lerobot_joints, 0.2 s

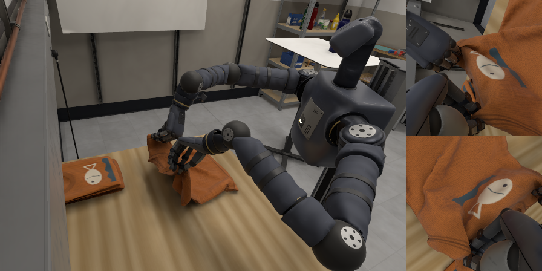R joints 90 6 -79 70 75 -73 -75, 649 64 128, 74 -14 -66, -37 72 -58, 0, tips 15 39 125, 22 51 126, 4 46 125, -13 47 122, -28 49 109. L joints 69 60 -60 118 63 -62 -18, 566 224 130, 51 26 -82, -45 89 0, 0, tips 16 -41 124, 22 -54 127, 3 -49 126, -12 -46 122, -28 -49 109. Torso joints 550. Base. Camera 545 794 637, -5 -83 -55, -99 0 11
{"right_j1.pos": 89.7, "right_j2.pos": 5.9, "right_j3.pos": -79.1, "right_j4.pos": 70.2, "right_j5.pos": 74.8, "right_j6.pos": -73.2, "right_j7.pos": -74.5, "right_grip.pos": 0, "right_thumb_x.pos": 15.3, "right_thumb_y.pos": 39.3, "right_thumb_z.pos": 124.6, "right_index_x.pos": 22.0, "right_index_y.pos": 51.5, "right_index_z.pos": 126.0, "right_middle_x.pos": 3.5, "right_middle_y.pos": 46.1, "right_middle_z.pos": 125.3, "right_ring_x.pos": -12.5, "right_ring_y.pos": 47.3, "right_ring_z.pos": 121.8, "right_little_x.pos": -28.0, "right_little_y.pos": 49.1, "right_little_z.pos": 109.3, "left_j1.pos": 69.4, "left_j2.pos": 60.4, "left_j3.pos": -59.6, "left_j4.pos": 118.0, "left_j5.pos": 62.6, "left_j6.pos": -62.4, "left_j7.pos": -17.7, "left_grip.pos": 0, "left_thumb_x.pos": 15.8, "left_thumb_y.pos": -40.6, "left_thumb_z.pos": 123.9, "left_index_x.pos": 22.0, "left_index_y.pos": -54.3, "left_index_z.pos": 126.8, "left_middle_x.pos": 2.8, "left_middle_y.pos": -49.1, "left_middle_z.pos": 125.6, "left_ring_x.pos": -12.2, "left_ring_y.pos": -46.5, "left_ring_z.pos": 121.5, "left_little_x.pos": -28.0, "left_little_y.pos": -48.7, "left_little_z.pos": 109.4, "t1.pos": 550.0, "forward.pos": 0.0, "left.pos": 0.0, "turn_left.pos": 0.0}

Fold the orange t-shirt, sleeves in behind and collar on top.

{"right_j1.pos": 89.6, "right_j2.pos": 5.5, "right_j3.pos": -79.5, "right_j4.pos": 69.5, "right_j5.pos": 74.4, "right_j6.pos": -73.2, "right_j7.pos": -74.9, "right_grip.pos": 0, "right_thumb_x.pos": 21.7, "right_thumb_y.pos": 84.0, "right_thumb_z.pos": 96.8, "right_index_x.pos": 17.2, "right_index_y.pos": 22.9, "right_index_z.pos": 110.7, "right_middle_x.pos": 5.6, "right_middle_y.pos": 34.7, "right_middle_z.pos": 118.1, "right_ring_x.pos": -12.5, "right_ring_y.pos": 47.3, "right_ring_z.pos": 121.8, "right_little_x.pos": -28.0, "right_little_y.pos": 49.0, "right_little_z.pos": 109.3, "left_j1.pos": 69.2, "left_j2.pos": 60.2, "left_j3.pos": -59.8, "left_j4.pos": 117.5, "left_j5.pos": 62.3, "left_j6.pos": -62.1, "left_j7.pos": -17.9, "left_grip.pos": 0, "left_thumb_x.pos": 21.7, "left_thumb_y.pos": -82.5, "left_thumb_z.pos": 97.5, "left_index_x.pos": 17.8, "left_index_y.pos": -23.0, "left_index_z.pos": 110.5, "left_middle_x.pos": 5.2, "left_middle_y.pos": -36.4, "left_middle_z.pos": 117.6, "left_ring_x.pos": -12.2, "left_ring_y.pos": -46.4, "left_ring_z.pos": 121.5, "left_little_x.pos": -27.9, "left_little_y.pos": -48.6, "left_little_z.pos": 109.4, "t1.pos": 550.0, "forward.pos": 0.0, "left.pos": 0.0, "turn_left.pos": 0.0}
